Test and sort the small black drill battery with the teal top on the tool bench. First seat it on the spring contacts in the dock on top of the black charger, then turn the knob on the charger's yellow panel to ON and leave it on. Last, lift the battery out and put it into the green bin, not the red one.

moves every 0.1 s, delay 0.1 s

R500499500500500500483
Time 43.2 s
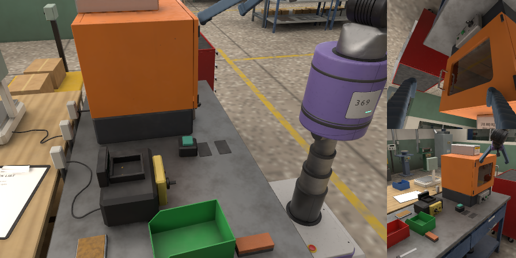C533 R522556544446553566424502435190e623405504

R505502496499501499500
R512506489496502498460
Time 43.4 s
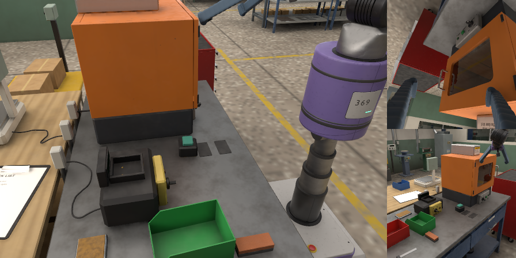C533 R523556544446553566424502436177e623405504

R520512480493503497465
R527518472491504495466
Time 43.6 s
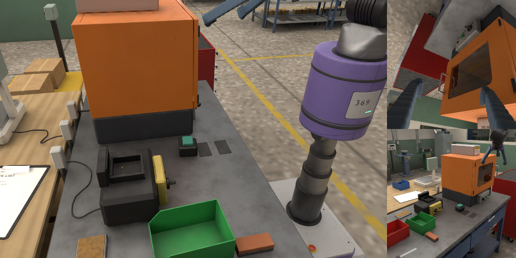C533 R526558541448556565422501437144e624405503

R525524465489505494500
R518528461488507493497
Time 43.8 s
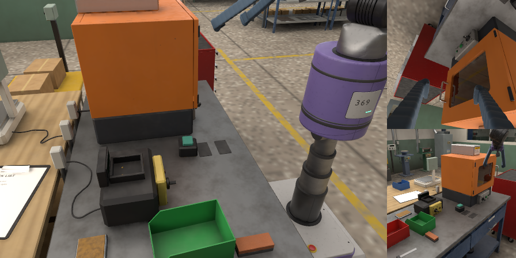C533 R533564532453563561420499440123e627404502

R509531460487508492500
R500534459487507492500
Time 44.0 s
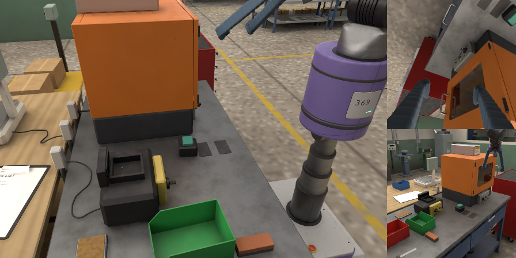C533 R535569526458569559417498444120e626405501

R492535461487506493500
R487536464487506494495
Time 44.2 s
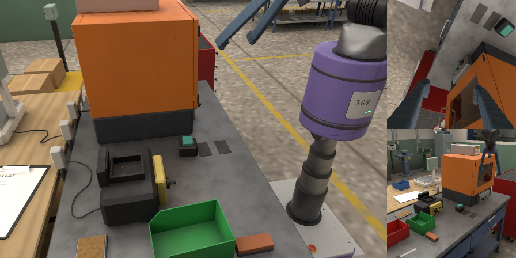C533 R534578515467577554414498449120e618408496

R481536467487506494500
R477536469487506495497
